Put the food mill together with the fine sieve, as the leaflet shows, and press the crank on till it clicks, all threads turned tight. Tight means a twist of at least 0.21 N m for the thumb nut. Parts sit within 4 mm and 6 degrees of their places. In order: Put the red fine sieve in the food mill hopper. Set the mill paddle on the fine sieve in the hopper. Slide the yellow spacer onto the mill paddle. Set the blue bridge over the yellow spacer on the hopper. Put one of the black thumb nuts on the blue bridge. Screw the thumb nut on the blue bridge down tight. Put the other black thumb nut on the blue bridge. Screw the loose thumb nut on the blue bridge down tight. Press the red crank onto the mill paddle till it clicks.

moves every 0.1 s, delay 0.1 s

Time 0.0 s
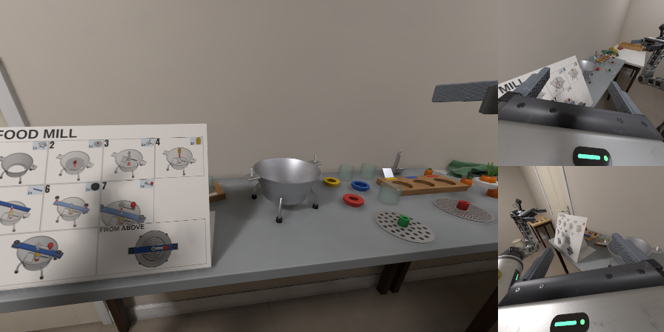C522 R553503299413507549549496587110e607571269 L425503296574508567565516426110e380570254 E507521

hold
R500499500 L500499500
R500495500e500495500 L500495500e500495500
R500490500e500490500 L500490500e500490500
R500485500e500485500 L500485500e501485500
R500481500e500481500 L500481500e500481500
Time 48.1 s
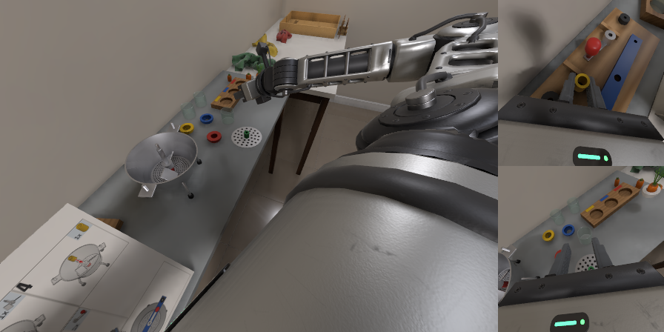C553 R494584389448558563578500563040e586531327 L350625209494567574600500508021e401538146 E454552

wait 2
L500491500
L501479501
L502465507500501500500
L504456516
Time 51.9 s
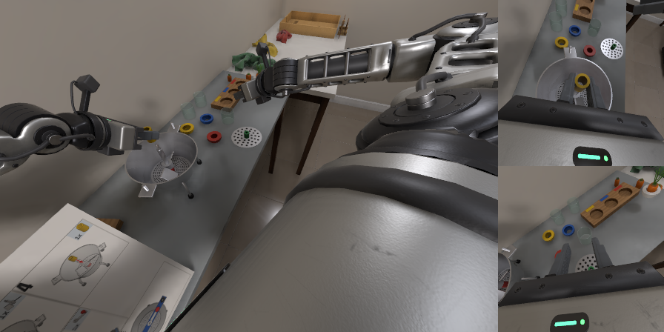C553 R494584389448558563578500563040e586531327 L438582337526567570593500464021e398533231 E454552

hold
L501505500499502501500
L502511500499503501500
L503513500500503500500
L502513500500503500500
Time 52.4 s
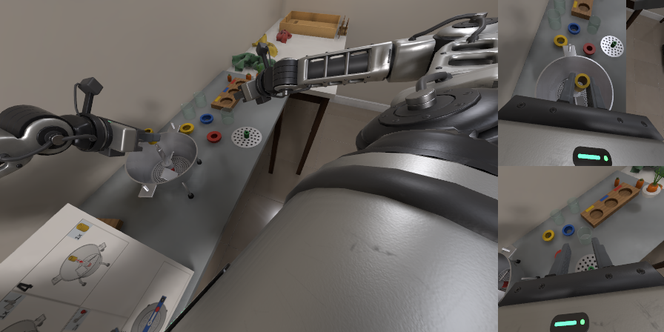C553 R494584389448558563578500563040e586531327 L438584337528567569593500462021e399534232 E454552

L501512500
L500510501
L500511500
L500513500
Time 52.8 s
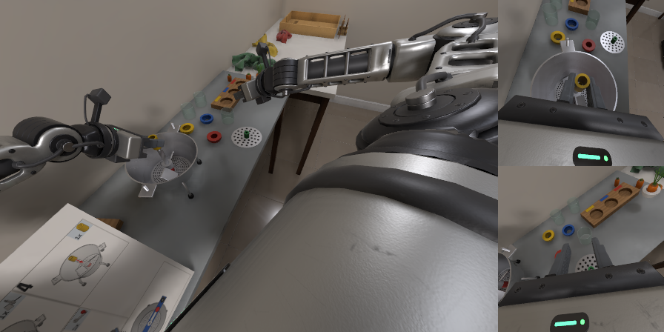C553 R494584389449558563578500563040e586531327 L439590337529567568592500460021e400538232 E454552

L500519500
L500525500
L500527500
L500525500e504510502
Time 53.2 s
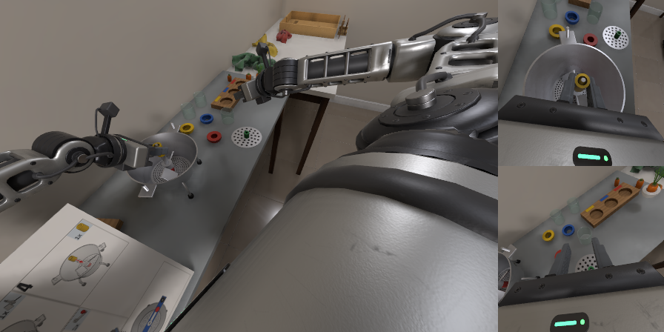C553 R494584389449558563578500563040e586531327 L439597337529567568592500460021e401542233 E454552

L500519500
L499512500
L500506499
hold
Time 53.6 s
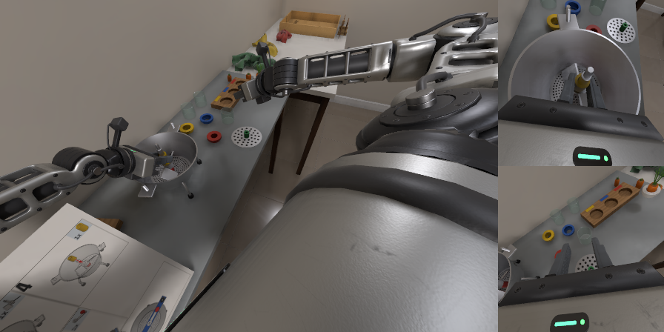C553 R494584389449558563578500563040e586531327 L439606337529567568592500460021e402546234 E454552

hold
L500501500499500500519
hold
hold
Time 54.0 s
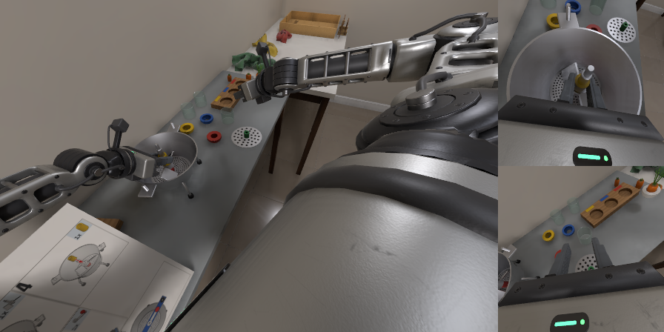C553 R494584389448558563578500563040e586531327 L439606337529567568592500460030e402546234 E454552

hold
L500498500
L499490498
L497480494
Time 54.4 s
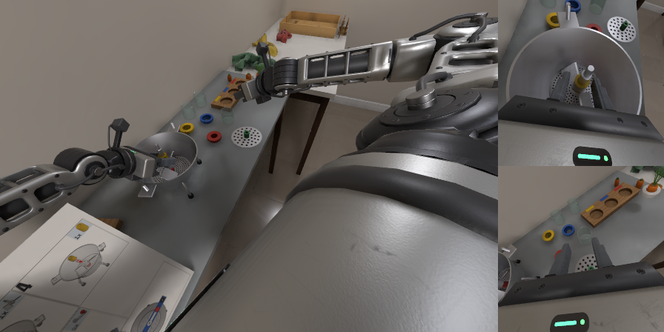C553 R494584389449558563578500563040e586531327 L439604336529568567592500460040e402545233 E454552

L495467489
L492459484500500500510
L487459476499500500500
L483465467498500500500
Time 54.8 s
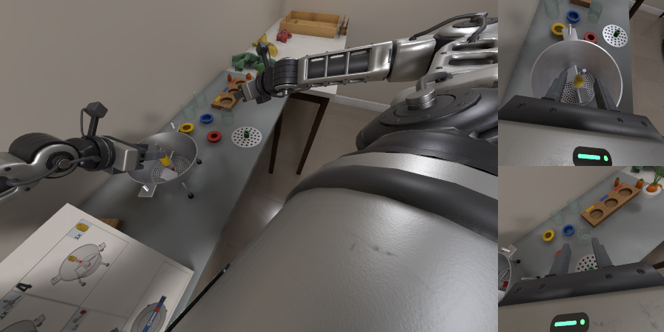C553 R494584389448558563578500563040e586531327 L436590331529568568592500460050e397538229 E454552

L476474457497500501500
L470483449496499502500e481484449
L468489444496499502500e486487445
R500500500 L468492442495499501500e490490443
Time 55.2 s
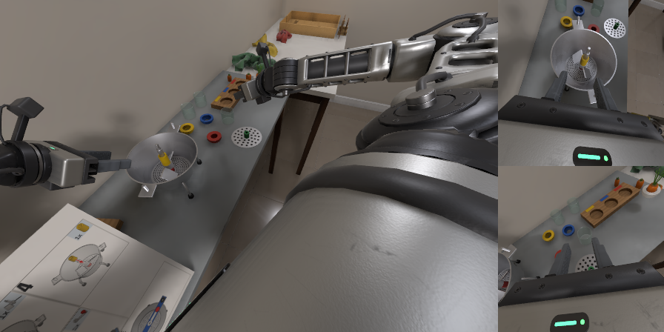C553 R494584389448558563578500563040e586532327 L425580311526571565592501461050e389530211 E454552

L467495442495499501500
L467496443495499501500
L467498444495499501500
L467499444495499502500
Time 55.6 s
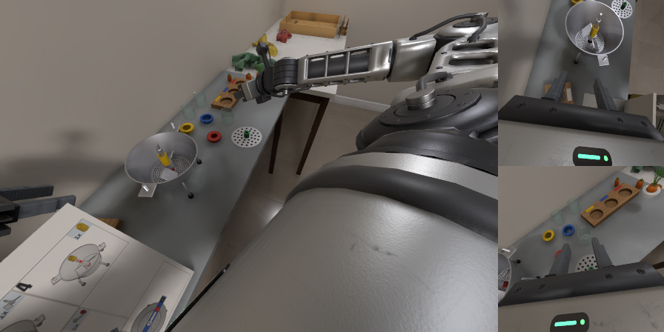C553 R494584389448558563578500563040e586531327 L409577283523576560593500464050e387527179 E454552

L467502443495499502500
L467505442495499501500
L467507443495499501500
L467510445495499502500
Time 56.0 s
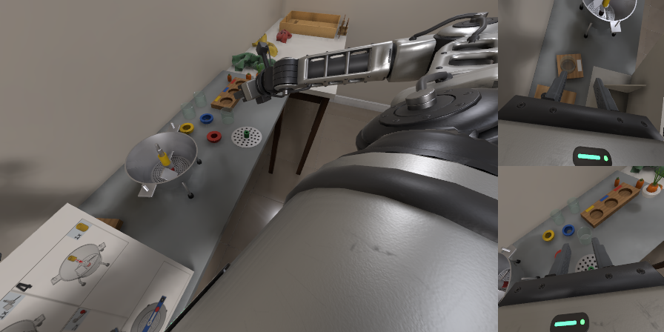C553 R494584389448558563578500563040e586531327 L396578262521580556594500465050e392529162 E454552

L468517446495499502500
L469523446496499501500
L470530448496499501500
L471535451496499501500
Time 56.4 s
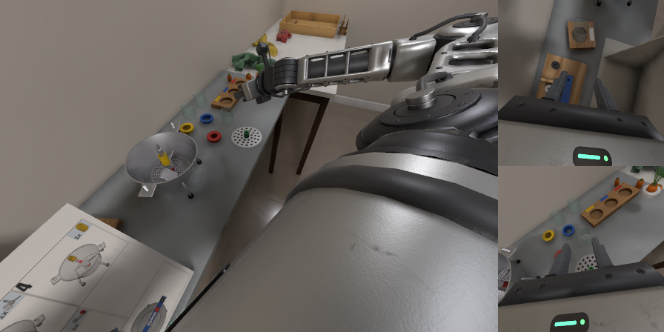C553 R494584389448558563578500563040e586531327 L381588235518584551594500467050e403531143 E454552

L473539453496499501500
L475541456496499501500
L478540463496499502500
L483536471497499502500
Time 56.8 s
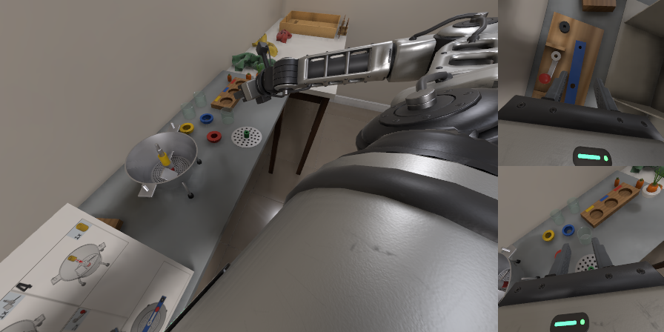C553 R494584389448558563578500563040e586531327 L371603218516587547595500468050e406531140 E454552

L491528486
L497519498
L500510502
L500503501
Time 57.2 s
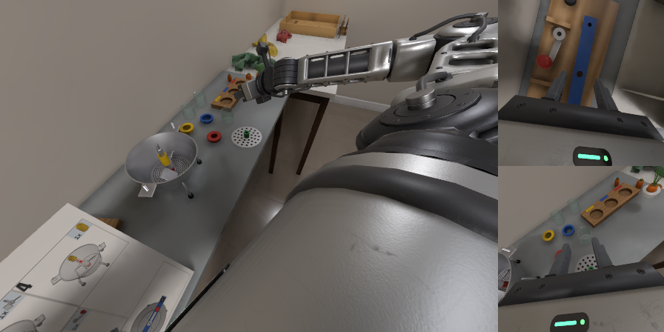C553 R494584389449558563578500563040e586531327 L368614213515588545595500469050e405533141 E454552

hold
hold
hold
L501507503499500500500
L502515506
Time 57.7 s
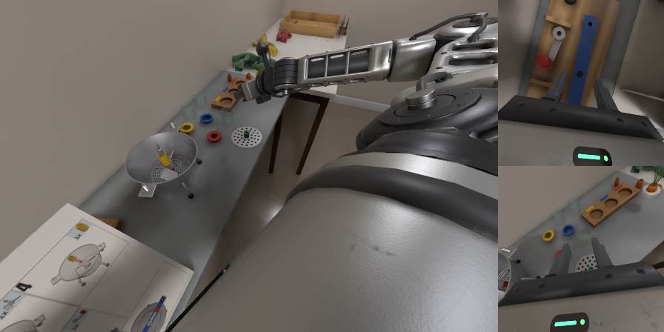C553 R494584389448558563578500563040e586531327 L368615214515588545595500469050e404533142 E454552

L502521507
L502522507
L502519505
L501514504
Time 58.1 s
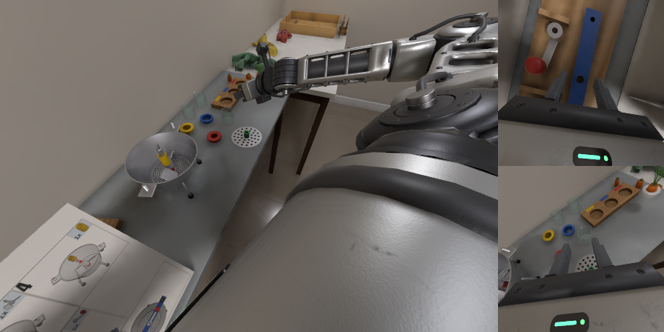C553 R494584389449558563578500563040e586531327 L369624216515588544595500469050e401536147 E454552

L501508503
hold
hold
L500500500500500500470
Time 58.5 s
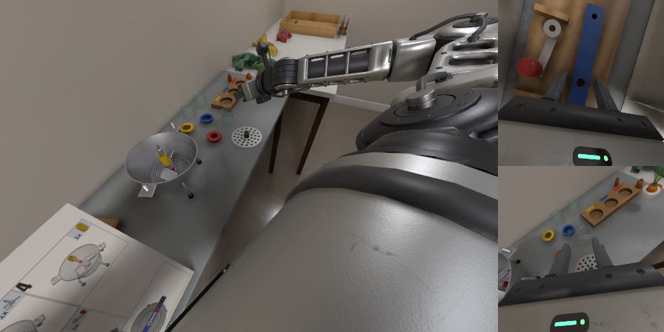C553 R494584389448558563578500563040e586531327 L369626217515588544595500469050e400536148 E454552

hold
hold
hold
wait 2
L500491500
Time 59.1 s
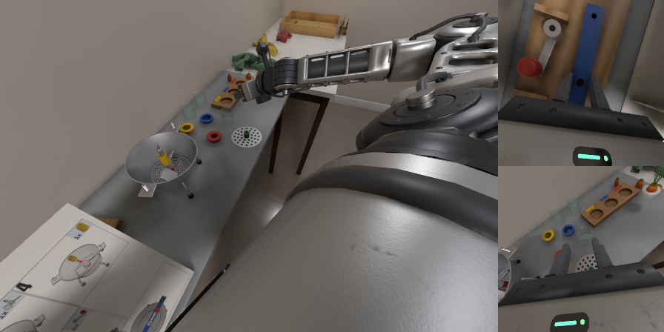C553 R494584389448558563578500563040e586531327 L369626217515588544595500469031e400536148 E454552

L501480501
L504466507500499500500
L508456514
L513451523500499500500
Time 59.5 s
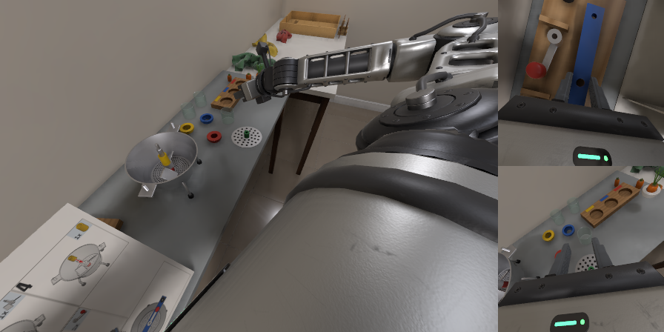C553 R494584389449558563578500563040e586531327 L370616219514589544595500470031e403533144 E454552

L517451531500498499500
L520451534500498499500
L520452535500498500500
L521454537501497500500
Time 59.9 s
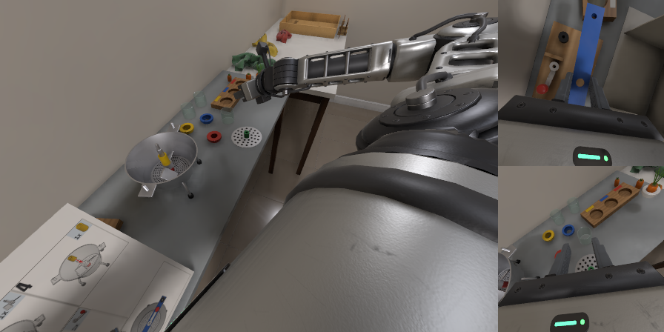C553 R494584389449558563578500563040e586531327 L378594232513589544596500472031e402532145 E454552

L522456539501497500500
Re500500500 L524461542500497500500e483492526
L526466544500497499500e481489533
L527474547500497499500e481489538
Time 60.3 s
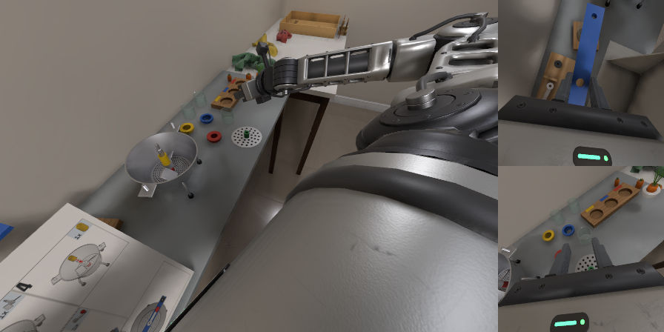C553 R494584389449558563578500563040e586531327 L388576250511589545597500477031e395528156 E454552

L528481549500496500500
L529488551500496500500
L530492553501496500500
L531496554501496500500
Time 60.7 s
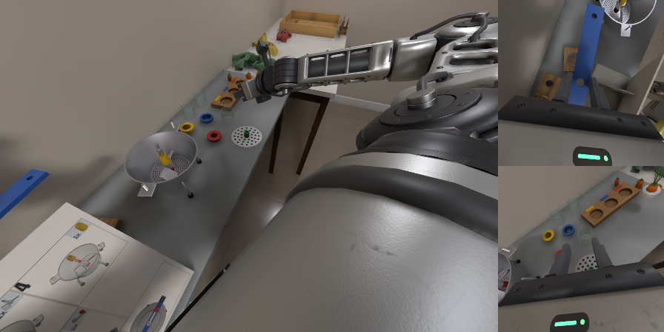C553 R494584389449558563578500563040e586531327 L399569269509589545598500481031e389525172 E454552

L531499554501496500500
L530501553501496500500
L530503551500496500500e507494558
L530505552500497500500e512494557
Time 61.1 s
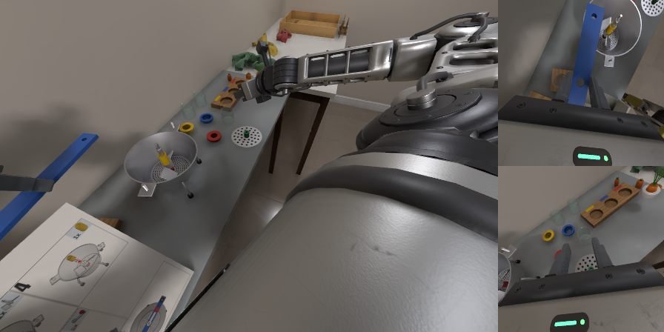C553 R494584389449558563578500563040e586531327 L414568295506589546599500488031e388521204 E454552

L530506553501497500500
L530508553501496500500
L530508553501496500500
L528508551500496500500
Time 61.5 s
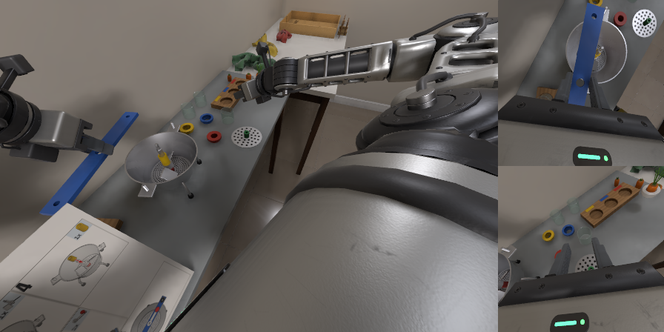C553 R494584389449558563578500563040e586531327 L427572318503589546600500493031e398522229 E454552

L525510546500496500500
L518516533
L510521519501499500500
L502520508
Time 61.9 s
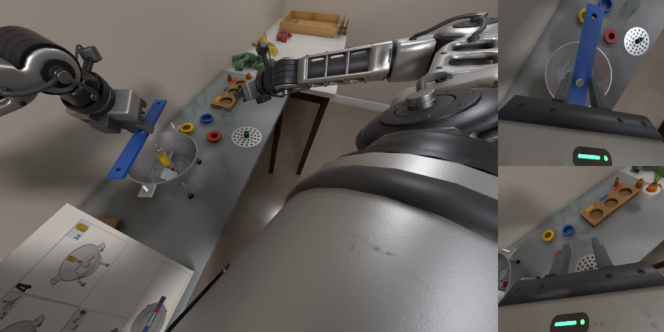C553 R494584389449558563578500563040e586531327 L438577335501589546600500497031e409526244 E454552

L499515502
L499511500
L500509499
hold
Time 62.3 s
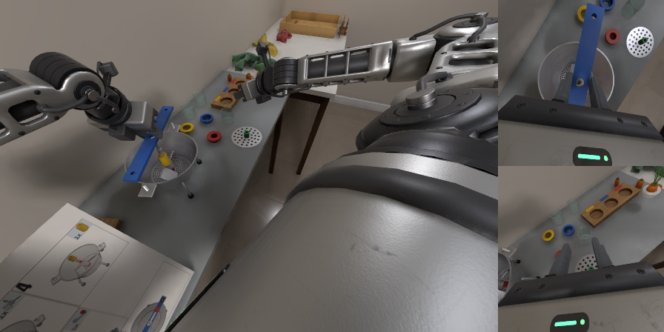C553 R494584389448558563578500563040e586531327 L438583337501588547600500497031e409529244 E454552

hold
L499499500
hold
hold
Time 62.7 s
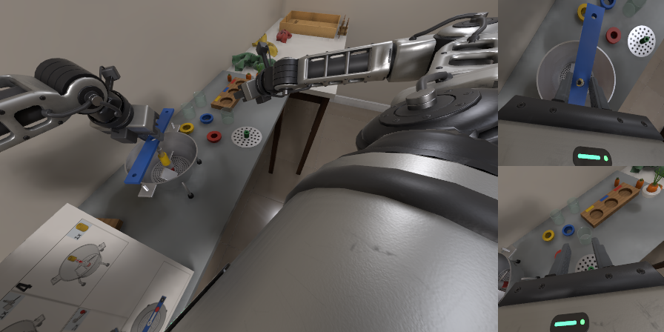C553 R494584389448558563578500563040e586531327 L438585337501588547600500497031e409529244 E454552

hold
hold
L501505500
L501510499501501500500
L501512499
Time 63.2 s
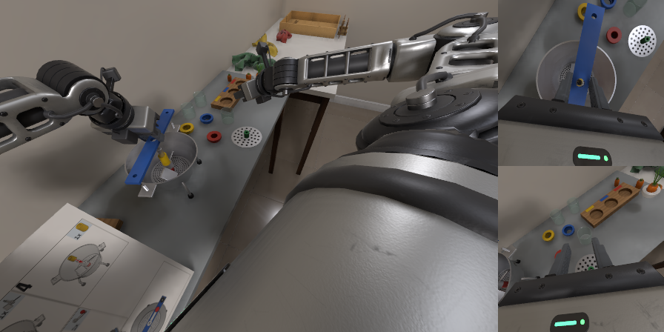C553 R494584389449558563578500563040e586531327 L438586337501588547600500497031e409530244 E454552

L500511499500501500500
L501510500
L501509500
L500509500
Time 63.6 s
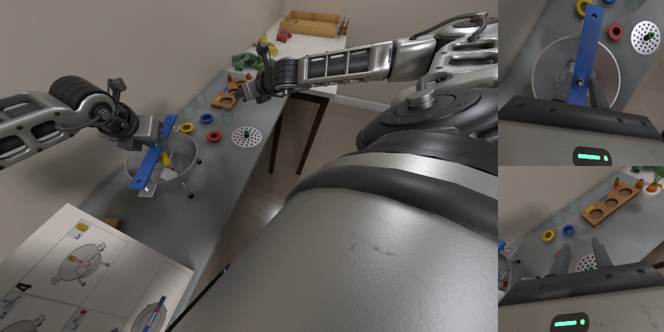C553 R494584389449558563578500563040e586531327 L438591336502588547600500496031e409533244 E454552

L499509500
L499511500
L499514500
L499513500
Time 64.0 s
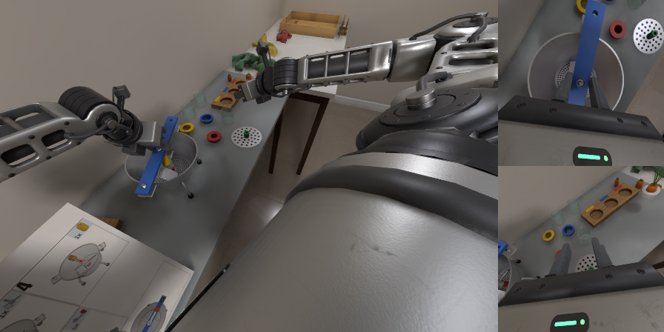C553 R494584389448558563578500563040e586531328 L438595337502588548600500496032e409535245 E454552

L500514500
L500507501
hold
hold
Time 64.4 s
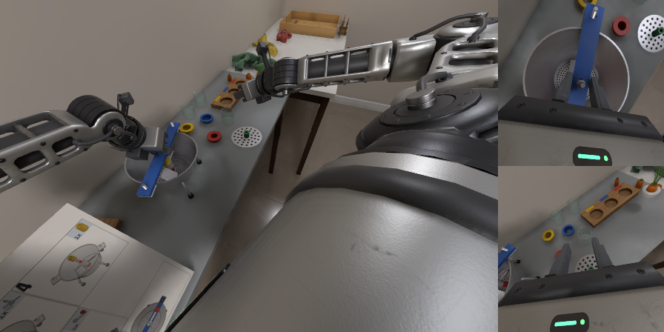C553 R494584389448558563578500563040e586531327 L438598336502588547600500496031e410537245 E454552

hold
L500501500500500500519
hold
hold
hold
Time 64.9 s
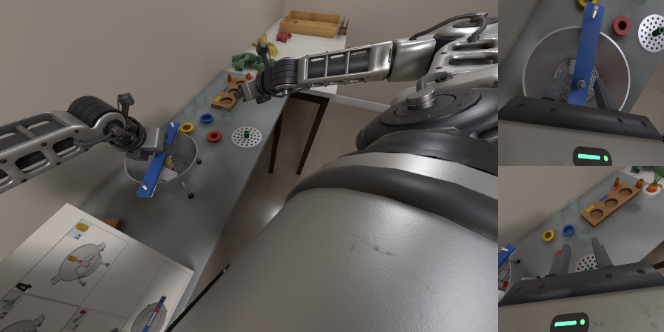C553 R494584389448558563578500563040e586531327 L438599336502588547600500496050e410537245 E454552

L500495498
L500487496
L498476490500501500495
L494467481500503501500e483477485
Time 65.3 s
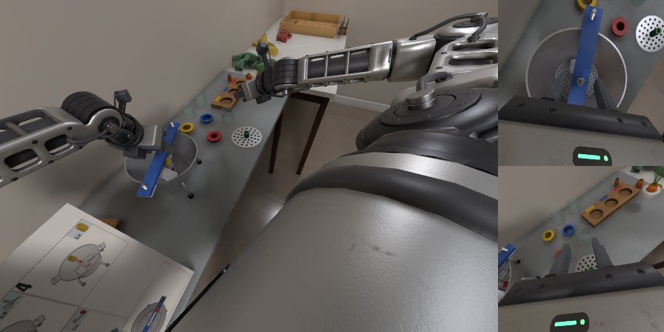C553 R494584389448558563578500563040e586531327 L438595335502588547600500496049e409535244 E454552

L486472469498507501500e477479474
L475488458496512501500e471491463
L468502450495517501500e470500455
L465509447494519501500e473503452
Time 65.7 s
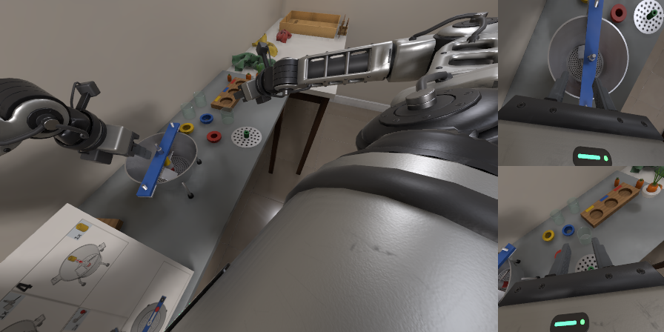C553 R494584389448558563578500563040e586532327 L430586320506590543598501483045e399529233 E454552

L464512446494519501500e476506452
L464512447494519501500e481505452
L463512447494519502500
L463513446495519503500
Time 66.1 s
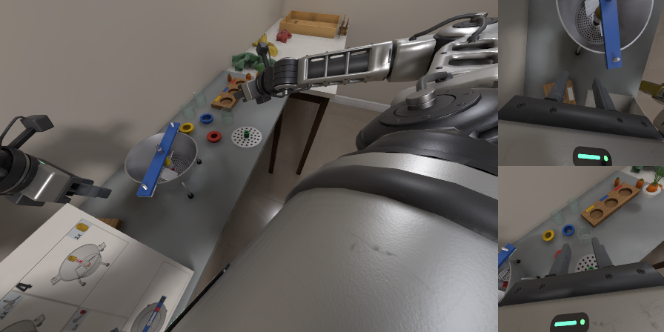C553 R494584389448558563578500563040e586531327 L412591294516594531588501452045e388530207 E454552

L464512447495519503500
L464511449495518503500
L464511449495518503500
L463512448496519504500
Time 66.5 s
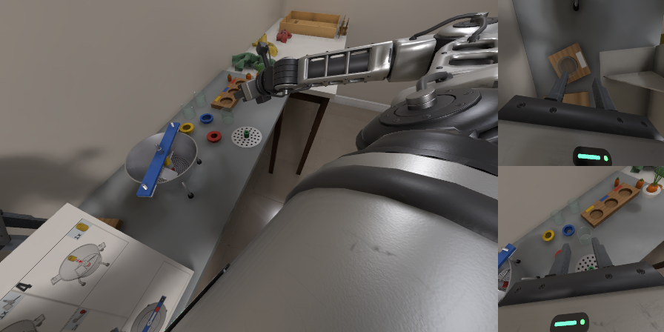C553 R494584389448558563578500563040e586531327 L399595274518596522574501433045e386532193 E454552

L462511448496519504500e503500465
L462511448496519505500e504499469
L462511448497519505500e505498471
L463511449497519505500
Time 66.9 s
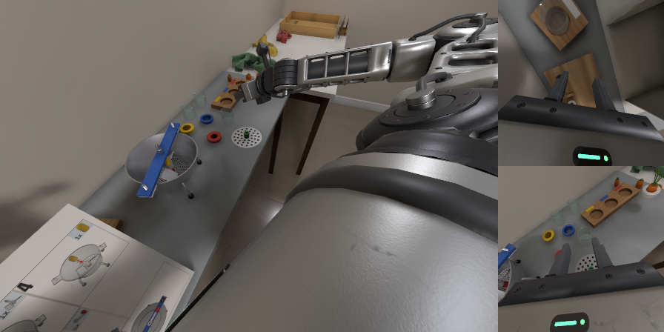C553 R494584389448558563578500563040e586531327 L380601248516598510549501413045e388532174 E454552

L462510450498518505500
L462511449498518505500
L462511449498519505500
L462511449498519506500
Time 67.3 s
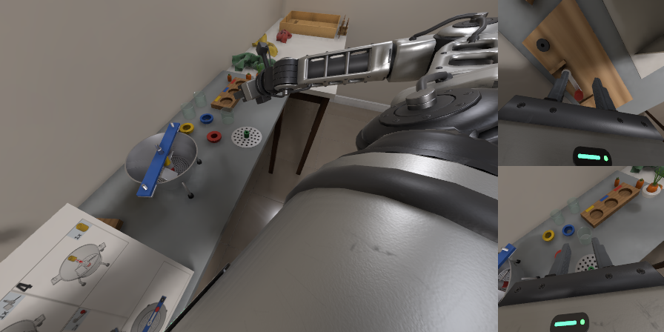C553 R494584389448558563578500563040e586531327 L363606226511599504523501403045e392533163 E454552

L461510449499519506500
L461511449500519506500
L464512453500518505500
L469514460499516505500
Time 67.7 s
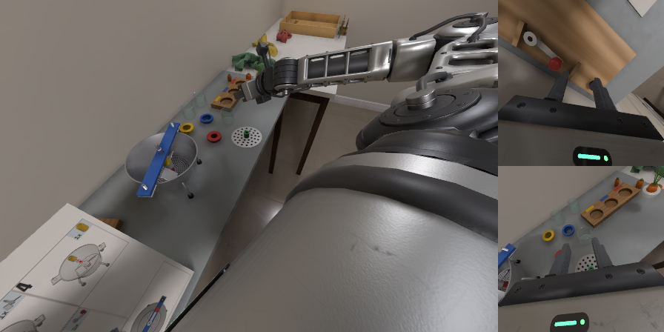C553 R494584389448558563578500563040e586531327 L349610206504600501499501400045e394534157 E454552

L478515472499511504500
L490516487500505502500
L497513497
hold
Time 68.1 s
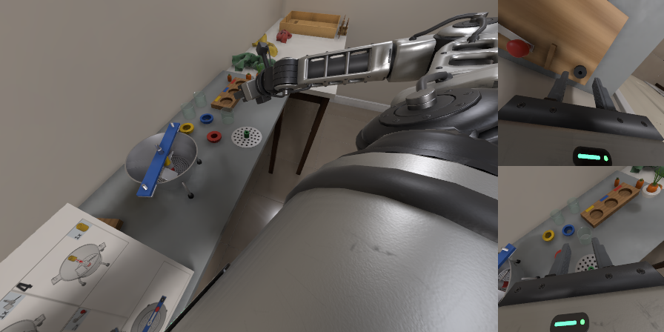C553 R494584389448558563578500563040e586531327 L341617196500600501486501401045e395535155 E454552

hold
hold
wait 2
L500506501499501500500
L499512502e496500508
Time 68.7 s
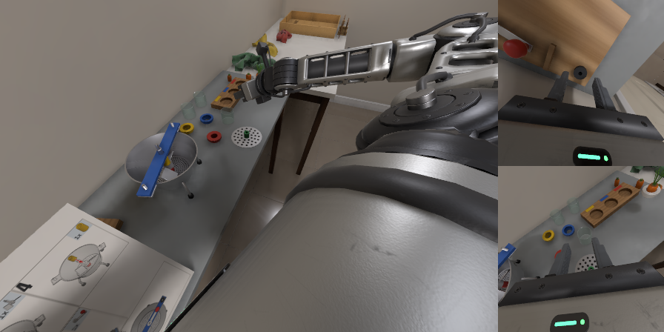C553 R494584389449558563578500563040e586531327 L341617196500600500486500401045e395536156 E454552

L499517501
L499517501
L500516500
L500512500
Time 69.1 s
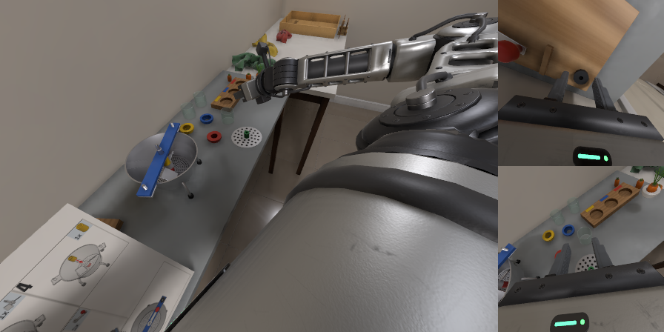C553 R494584389448558563578500563040e586531327 L341624197500600500485500401045e393537159 E454552

L500506500
hold
hold
L500500500500500500473
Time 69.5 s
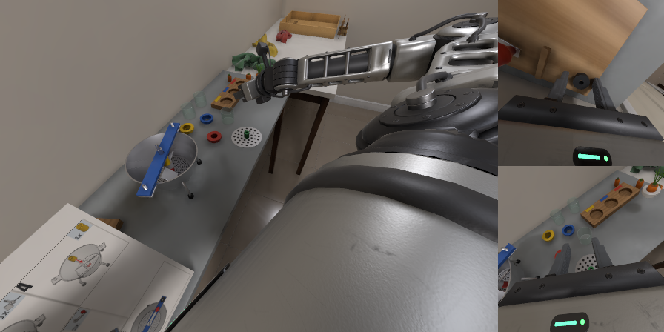C553 R494584389448558563578500563040e586531327 L341627197500600500485500401045e393538160 E454552

hold
hold
hold
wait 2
L500491500
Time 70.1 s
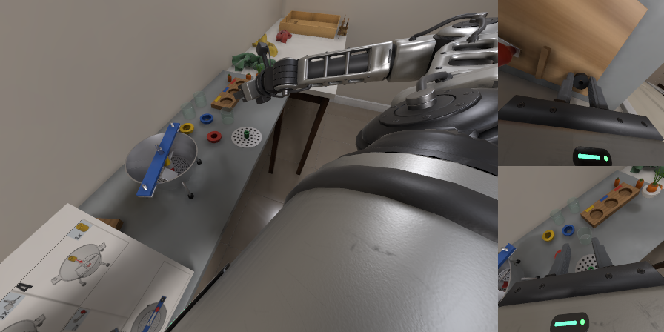C553 R494584389448558563578500563040e586531327 L341627197500600500485500401027e393538160 E454552

L501480501
L506466507500497500500
L512457515500493500500
L520453523500490500500
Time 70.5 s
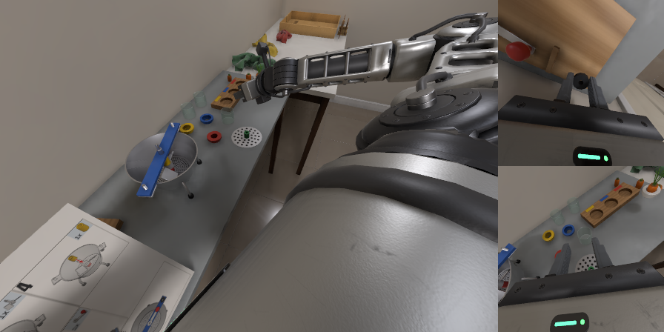C553 R494584389449558563578500563040e586531327 L342616199500600500488500401027e394536157 E454552

L526453529500487499500
L528453532500485499500
L529454533500485499500
L531457534500484499500
